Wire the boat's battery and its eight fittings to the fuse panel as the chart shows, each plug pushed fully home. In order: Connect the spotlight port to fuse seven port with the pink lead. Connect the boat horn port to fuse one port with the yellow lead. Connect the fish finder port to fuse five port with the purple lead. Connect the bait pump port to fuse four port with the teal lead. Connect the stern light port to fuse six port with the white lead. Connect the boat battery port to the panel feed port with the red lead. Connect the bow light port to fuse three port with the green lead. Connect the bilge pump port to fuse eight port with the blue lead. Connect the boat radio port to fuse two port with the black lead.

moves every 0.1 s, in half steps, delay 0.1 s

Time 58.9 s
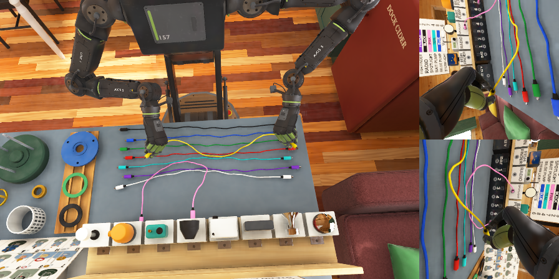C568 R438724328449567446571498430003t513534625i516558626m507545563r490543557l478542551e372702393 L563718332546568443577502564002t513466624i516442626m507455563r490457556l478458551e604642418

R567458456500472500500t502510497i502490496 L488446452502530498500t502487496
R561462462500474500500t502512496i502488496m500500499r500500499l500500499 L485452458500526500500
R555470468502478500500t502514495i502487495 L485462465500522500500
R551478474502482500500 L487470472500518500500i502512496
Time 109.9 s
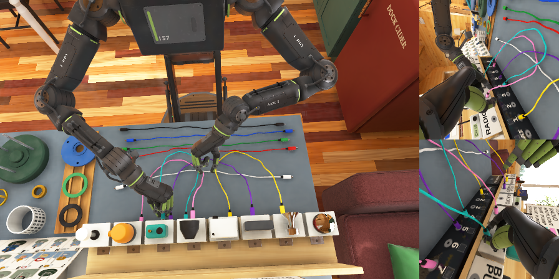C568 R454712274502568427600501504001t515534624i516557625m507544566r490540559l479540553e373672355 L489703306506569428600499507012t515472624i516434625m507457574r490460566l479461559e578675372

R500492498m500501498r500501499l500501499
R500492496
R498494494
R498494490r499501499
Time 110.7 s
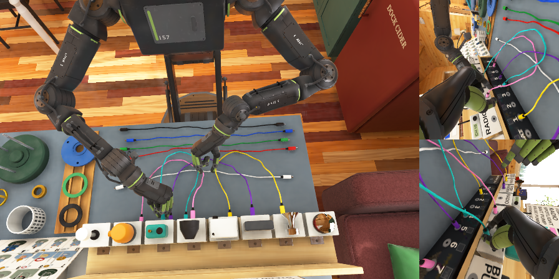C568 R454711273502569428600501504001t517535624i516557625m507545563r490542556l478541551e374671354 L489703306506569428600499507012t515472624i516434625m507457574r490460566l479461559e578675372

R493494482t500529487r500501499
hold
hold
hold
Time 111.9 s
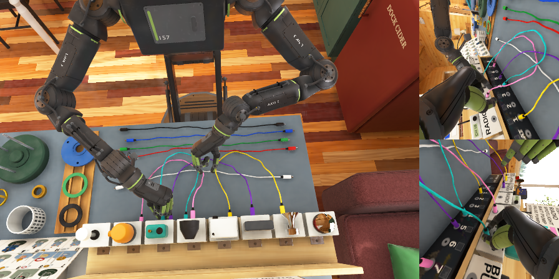C568 R454711272502569427600501504001t517535624i516557625m507545563r490543556l478541551e374671354 L489703306506569428600499507012t515472624i516434625m507457574r490460566l479461559e577675372

Rt500508498i502492498
Rt501499500i500501500
Rt500497500i499503500
Rt500495500i499505500
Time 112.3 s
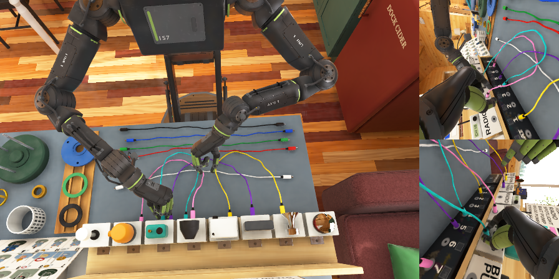C568 R454711272502568427600501504004t517533624i517559626m507545563r490543556l478541551e374671354 L489703306506569428600499507012t515472624i516434625m507457574r490460566l479461559e577675372

Rt499494500i499507500m500498503r500498504l500500503
Rt499496500m500499503r500499503l500499503
Rt498498500i499503500m500499508r500498507l501498506
Rt499500500r500500504
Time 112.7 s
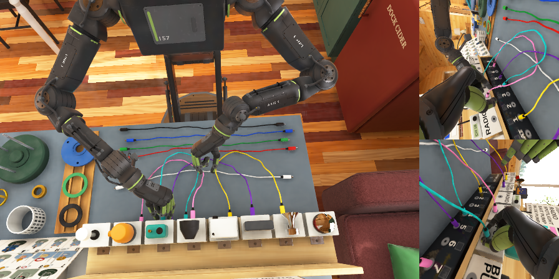C568 R454711271502568427600501504012t516528624i515566626m507544566r490542559l478541554e374671354 L489703306506569428600499507012t515472624i516434625m507457574r490460566l479461559e578675372

R500496506m500500504r500500504l500500503
R500494510m499500502r500500502l500500502
R499488516m499500502r500500502l500500502
R499484524500504500500
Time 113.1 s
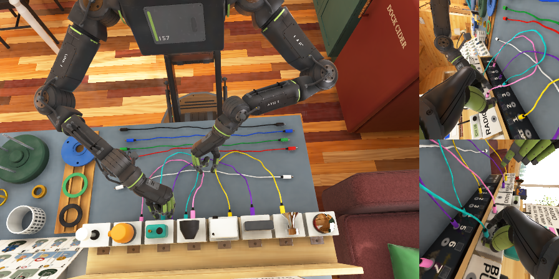C568 R454710273502568427600501504012t515528624i515566626m506543572r490541564l478540558e374671354 L489703306506569428600499507012t515472624i516434625m507457574r490460566l479461559e578675373

R497480536500510500500m500500502r500499501
R494476550500516500500r500499501
R492470562500524498500
R492468566498530498500
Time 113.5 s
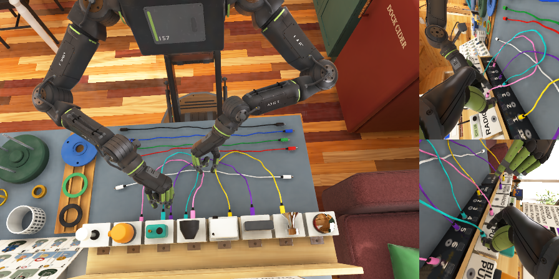C568 R453706281495568427600501495012t515528624i515566626m506543574r490540566l478539559e370673358 L489703306506569428600499507012t515472624i516434625m507457574r490460566l479461559e578675373

R490470568498534500500 L504498502500498500500
R486474566500534500500 L510500502500494500500
R480482555500534500500 L522500505498488500500
R475494545498532500500 L534500505498482500500
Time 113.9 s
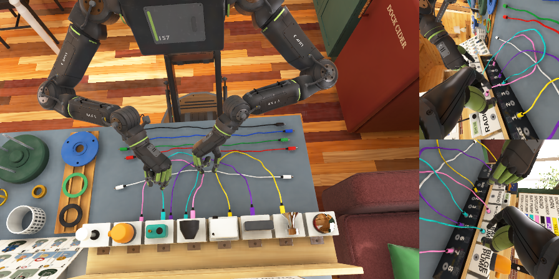C568 R449699295479568430595499470012t515528624i515566626m506543574r490540566l478539559e369679363 L490703306508569428599499511012t515472624i516434625m507457574r490460566l479461559e578675373

R471506535498530500500 L546500507498474500500
R467514525498530500500 L556500508498470500500
R463518521500528500500 L560500508498466500500
R463520521500528500500 L564502508498464500500
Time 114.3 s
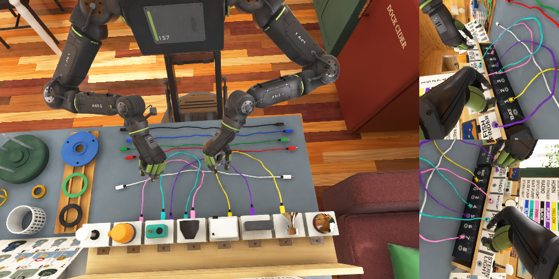C568 R442701302463567435586498449012t515528624i515566626m506543574r490540566l478539559e369684368 L502704307522569431595500530012t515472624i516434625m507457574r490460566l479461559e581677379

R461520517498528500500 L564504508498464502500
R462520513498526500500 L564506506498464502500
R462520509500526500500 L564510504498464500500e511502522
R462520505500524500500 L562512502498466500500
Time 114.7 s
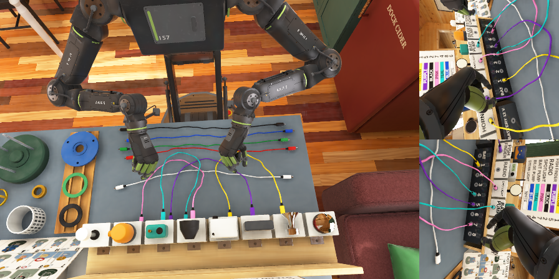C568 R433706306451567444574497433012t515528624i515566626m506543574r490540566l478539559e368688372 L517705309539568438584502555012t515472624i516434625m507457574r490460566l479461559e584679386

R462518501500524500500 L562516502498466500500
R460516497500524500500e498502506 L564518502498464500500
R462518497498524498500 L564518500498464500500
R462518497498524500500 L562518500498464500500
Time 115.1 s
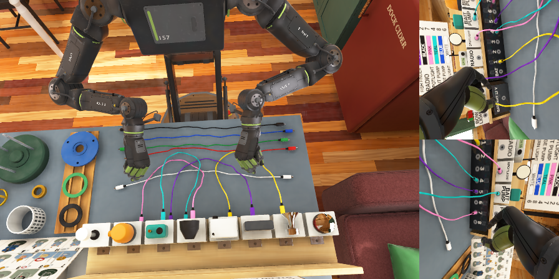C568 R424710305442567453560496420012t515528624i515566626m506543574r490540566l478539559e368690375 L532709309554568450566503575012t515472624i516434625m507457574r490460566l479461559e586680391

R462518495500524500500 L560520502498464500500
R462520495500524500500 L562518500498464500500
R464520495498524500500 L562516498498466500500
R464520495498524498500 L562518500498466500500
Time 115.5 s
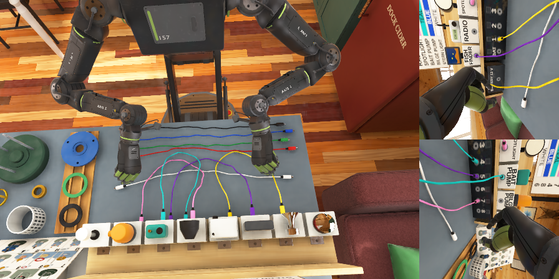C568 R415715305435567464545496411012t515528624i515566626m506543574r490540566l478539559e368691377 L546714310565568466543504590012t515472624i516434625m507457574r490460566l479461559e586681394

R464524495498524498500 L560522500498464500500
R466528495498526500500 L556528498498466500500e492510498
R470540493500526500500 L548538496498466500500e486516494
R474550491500526500500 L542546493498468500500
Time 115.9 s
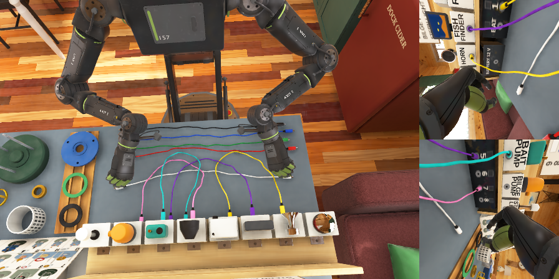C568 R408721303430567477527494404012t515528624i515566626m506543574r490540566l478539559e370694378 L560720310571568483518506598012t515472624i516434625m507457574r490460566l479461559e585683395

R480552491498526500500 L534550495498472500500
R486548492498522500500 L526548495498478500500
R490536496498516500500 L514536496498484500500
R494524498498510498500e512504494 L508522498500490500500
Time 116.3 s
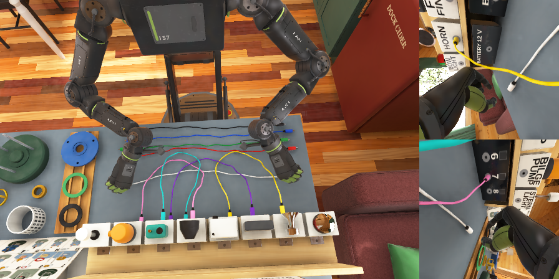C568 R404732302427567489509494401012t515528624i515566626m506543574r490540566l478539559e376698378 L567731308573568497498507600012t515472624i516434625m507457574r490460566l479461559e580689393

R498512500500504498500 L504508500500496500500
hold
R500498502500500500500
hold
L498498502
R502498502500492500500 L490500504500502500500
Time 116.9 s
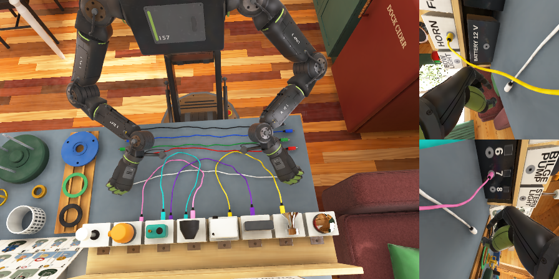C568 R403735302427568492505494400012t515528624i515566626m506543574r490540566l478539559e378699378 L568733308573568499495507600012t515472624i516434625m507457574r490460566l479461559e579690393

R504502504500484500500 L480504503500504500500
R506508508500478500500 L470506503500508500500
R508514508500476500500 L468512503498510500500
R506524504500482500500 L476522503
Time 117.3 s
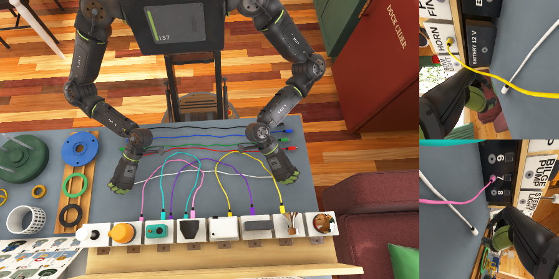C568 R404736302428567484516494401012t515528624i515566626m506543574r490540566l478539559e375698380 L564734308573569497498507600012t515472624i516434625m507457574r490460566l479461559e577691393

R502532502500490500500 L488532502500502500500
R500532502 L496532502
R500526502 L500526502
R500516502 L500516502
